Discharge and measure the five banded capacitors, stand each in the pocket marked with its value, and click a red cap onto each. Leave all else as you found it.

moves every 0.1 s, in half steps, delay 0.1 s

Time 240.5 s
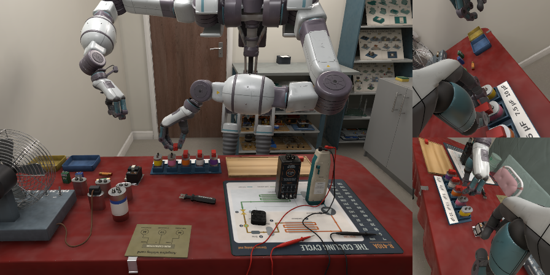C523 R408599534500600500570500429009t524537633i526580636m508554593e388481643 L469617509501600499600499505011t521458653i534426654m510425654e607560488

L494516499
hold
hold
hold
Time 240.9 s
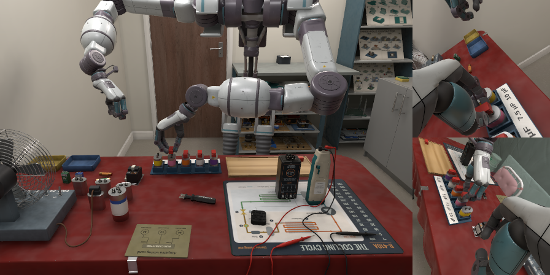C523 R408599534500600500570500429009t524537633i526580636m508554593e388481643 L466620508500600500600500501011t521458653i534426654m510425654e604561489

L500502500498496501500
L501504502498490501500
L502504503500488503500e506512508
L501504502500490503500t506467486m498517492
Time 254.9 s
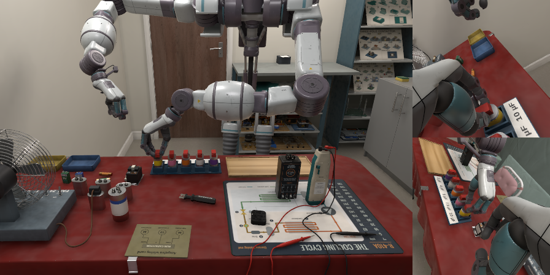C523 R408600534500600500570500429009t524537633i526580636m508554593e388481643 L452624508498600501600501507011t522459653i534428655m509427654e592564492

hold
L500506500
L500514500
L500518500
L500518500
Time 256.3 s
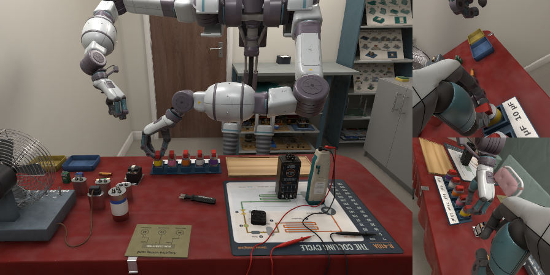C523 R408600535500600500570500429009t524537633i526580636m508554593e388481643 L452625508498600501600502506011t521460653i533428654m509427654e591565492

Li500499500m500500499
Lt500500499m500499500
L501498502t500500499i500499500m500499500
L500478500t500502500i500498500m500497500
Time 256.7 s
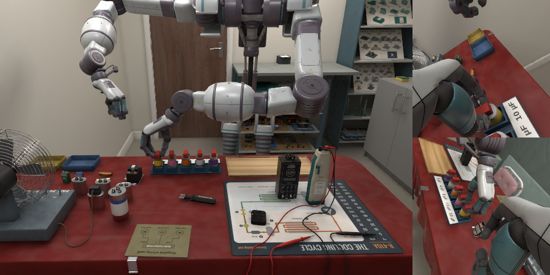C523 R408599534500600500570500429009t524537633i526580636m508554593e388481643 L452625508498600501600502506016t521462653i533426655m509425654e592565492

L501452502t500505500i500492500m500493500
L504424509t500508500i500489500m500489500e500468477
L510410527i500491500e502466476
L521410552e506474481
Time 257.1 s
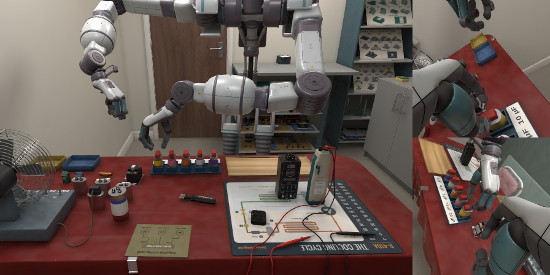C523 R408599534500600500570500429009t524537633i526580636m508554593e388481643 L453614509498600501600502507031t521469653i533417654m509416654e592561490

L530420573
L534434582
L532440576
L524454559
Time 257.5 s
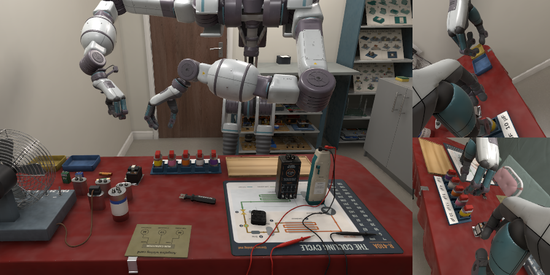C523 R408599534500600500570500429009t524537633i526580636m508554593e388481643 L459598523498600500600502507036t521471653i533414655m509413654e594558487

L517468542
L507486522
L502496509
hold
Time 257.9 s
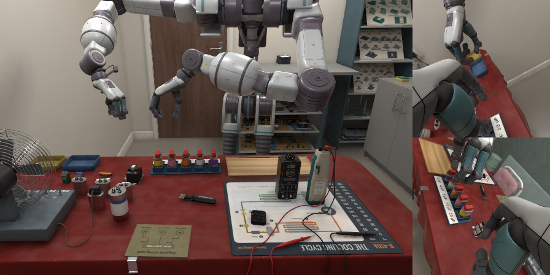C523 R408599534500600500570500429009t524537633i526580636m508554593e388481643 L462593531498600500600502507036t521471653i533414655m509413654e593558487

L500500500
hold
hold
hold
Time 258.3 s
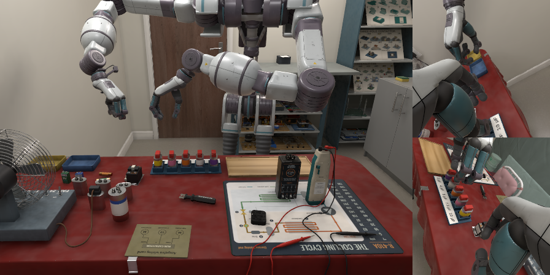C523 R408599534500600500570500429009t524537633i526580636m508554593e388481643 L462593531498600501600502507036t521471653i533414655m509413654e593558487

hold
hold
hold
hold
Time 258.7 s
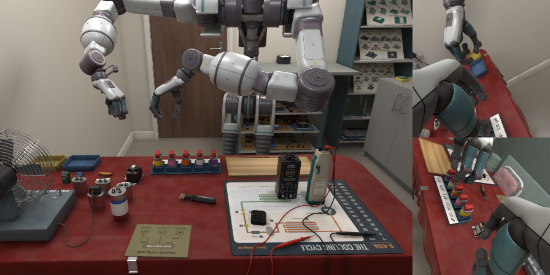C523 R408599534500600500570500429009t524537633i526580636m508554593e388481643 L462593531498600501600502507036t521471653i533414655m509413654e593558487

done
